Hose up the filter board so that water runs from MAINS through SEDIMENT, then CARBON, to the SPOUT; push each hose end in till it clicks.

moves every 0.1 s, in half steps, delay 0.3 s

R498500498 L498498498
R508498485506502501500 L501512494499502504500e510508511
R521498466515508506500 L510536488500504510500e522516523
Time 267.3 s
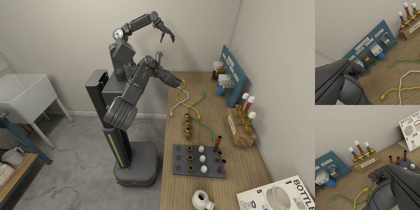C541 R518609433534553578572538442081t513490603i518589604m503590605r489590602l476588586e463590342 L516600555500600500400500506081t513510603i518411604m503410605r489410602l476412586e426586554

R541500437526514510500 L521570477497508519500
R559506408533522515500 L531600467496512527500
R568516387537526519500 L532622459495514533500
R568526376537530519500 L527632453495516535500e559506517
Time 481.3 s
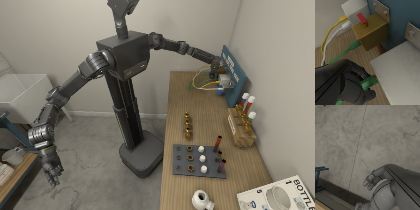C541 R389652312564532430452588496033t513516604i520562605m506562605r492534556l482533550e353623416 L624683533518591462499462408002t513468604i520449605m505457605r492466555l482467550e547613551

Lt502481491i498510497m498511494r500500498l500500498
Lt505468478i497518492m497518488
L498498500t506465474i497519491m498520486r500500497l501500498
Lt504475483i497514494m499513492l501499498
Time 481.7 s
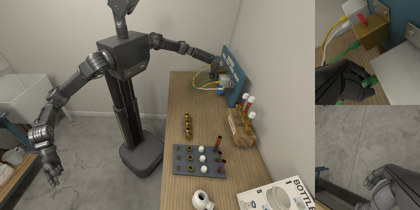C541 R389651312564532430452588496033t513516604i520562605m506562605r492534556l482533550e353623416 L624683533518591462499462408000t513464604i520449605m506456605r492466555l482467550e547613551

Lt504473480i497515493m499512492r500500498
Lt505470477i497518492m499514491r500500498l500500498
L500496502498498500500t506467472i496520490m498516489r500500498l500500498
L506494501498496502500i493518491r500500498
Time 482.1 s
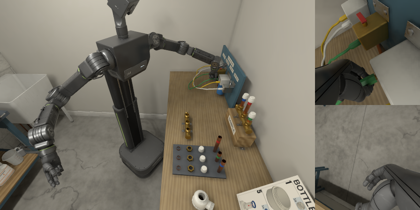C541 R389652312564532430452588496033t513516604i520562605m506562605r492534556l482533550e353623416 L624684533518591462499462408000t514458601i519452604m504463601r492466553l483466547e546613551

L510494499501496504500r500500498l500500498
L514494498i496519490
L520496497500498502500r500500498l500499498
L526496496500498500500
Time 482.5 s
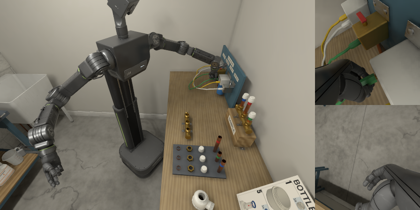C541 R389652312564532430452588496033t513516604i520562605m506562605r492534556l482533550e353623416 L624684533517591462500461408000t514457600i520453603m504465600r492465551l482466545e547613550

L530496498
L532498497
L532498497t506468473r500500498
hold
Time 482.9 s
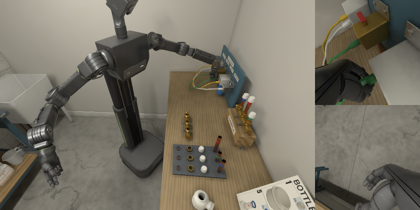C541 R388652312564532430452588496033t513516604i520562605m506562605r492534556l482533550e353623416 L624683532517591462502461408000t514457600i520453603m504465600r492465550l482465543e548615547

hold
hold
hold
L516494500t506469475i496518491m499513491r499500498
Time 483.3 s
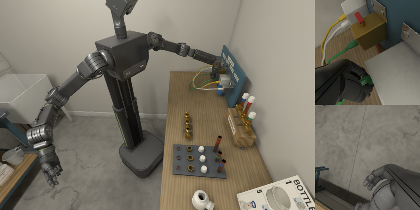C541 R387652312564532430452588496033t513516604i520562605m506562605r492534556l482533550e353623416 L625684532518591462502461408000t514457600i520453603m504465600r492464550l482465543e549615545

L508494501t503481487i498510495m500503497r499500500l500500501
L500494502t500507501i499495500m501485503r500500502l501501505
L492494503t499525505i500486502m501475506r500502504l500501506
L492494503t499529505i500485502m501476506r500502504l500501505
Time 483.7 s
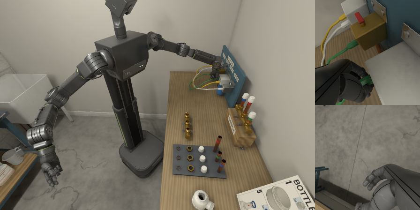C541 R388652312564532430452588496033t513516604i520562605m506562605r492534556l482533550e353623416 L625684532518591462502461408000t514457600i520453603m504465600r492464550l482465543e549615546

Li500488501m501480503r500502503l500501502
L492496503t499509500i500496500m500493500r500501503l500500501
Lt500502500m500498500l500500501
Li500501500r500500501
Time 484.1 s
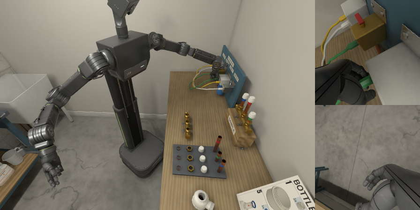C541 R389651312564532430452588496033t513516604i520562605m506562605r492534556l482533550e353623416 L625683532517591462502461408026t513479604i520439605m505442605r491466554l482467549e548614549

Lm500501500r500500499
Lt500499500
hold
L498494502
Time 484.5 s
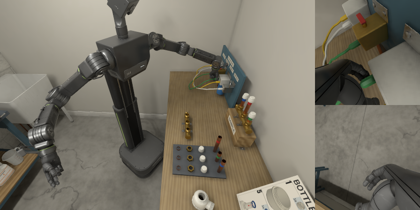C541 R389652312564532430452588496033t513516604i520562605m506562605r492534556l482533550e353623416 L624683533517591462502462408034t513484604i520438605m505437605r492466557l482467550e548614549

L499484506
L496468513e501470520
L493450519e501454532
L488428526e497432547
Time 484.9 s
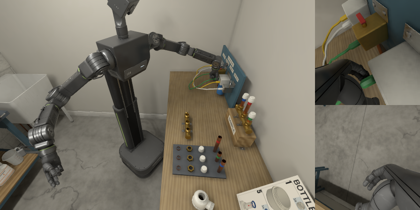C541 R389652312564532430452588496033t513516604i520562605m506562605r492534556l482533550e353623416 L624683533517591462502462408033t513483604i520438605m505438605r492466556l482467550e547613549

L480412529e490422554
L464406530
L441412523
L418422518
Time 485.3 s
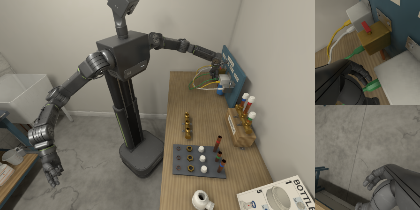C541 R389652312564532430452588496033t513516604i520562605m506562605r492534556l482533550e353623416 L624675536517591463502462408033t513483604i520438605m505438605r492466556l482467550e547604556

L401428513
L391432512
L385436513
L393446514
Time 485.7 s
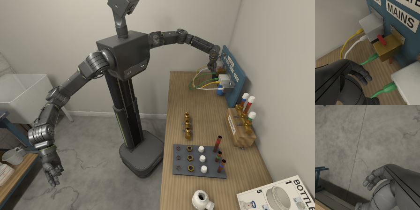C541 R389651312564532430452588496033t513516604i520562605m506562605r492534556l482533550e353623416 L615661539518591463502462408033t513483604i520438605m505438605r492466556l482467550e542585566

L411456511
L437472509
L464484505
hold
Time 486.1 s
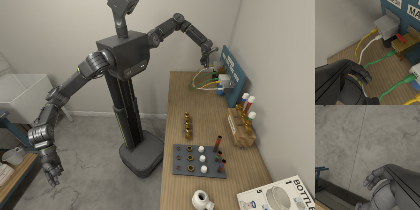C541 R389652312564532430452588496033t513516604i520562605m506562605r492534556l482533550e353623416 L597651541518591463502462408033t513483604i520438605m505438605r492466556l482467550e534563570

hold
hold
hold
hold
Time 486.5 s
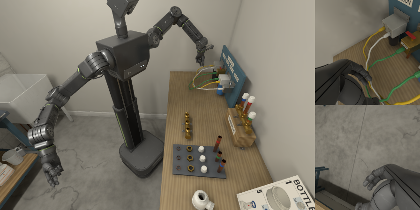C541 R389652312564532430452588496033t513516604i520562605m506562605r492534556l482533550e353623416 L591649542517591462502462408033t513483604i520438605m505438605r492466556l482467550e531558570

hold
hold
hold
hold
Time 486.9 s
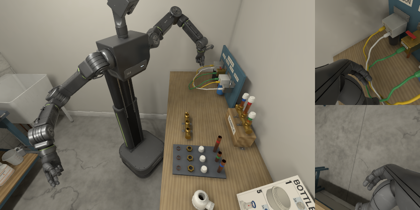C541 R389652312564532430452588496033t513516604i520562605m506562605r492534556l482533550e353623416 L591649542517591462502462408033t513483604i520438605m505438605r492466556l482467550e531558570

hold
hold
hold
hold
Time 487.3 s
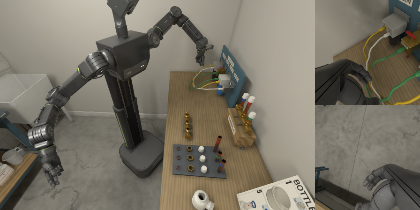C541 R389651312564532430452588496033t513516604i520562605m506562605r492534556l482533550e353623416 L591649542517591462502462408033t513483604i520438605m505438605r492466556l482467550e531558570

hold
hold
hold
hold
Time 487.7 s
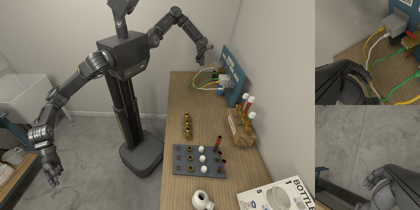C541 R389651312564532430452588496033t513516604i520562605m506562605r492534556l482533550e353623416 L591649542517591462502462408033t513483604i520438605m505438605r492466556l482467550e531558570

done
